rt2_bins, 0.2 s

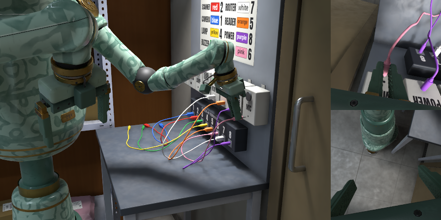R 358 -233 1165, -24 26 -93, 39 91 16, 110. L 563 290 1053, 23 22 -95, -64 77 2, 10. Base. Camera 766 -740 1394, -38 88 -30, 92 39 -2

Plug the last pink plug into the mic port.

0 128 128 128 128 128 128 0 128 129 128 128 128 128 255 128 128 128
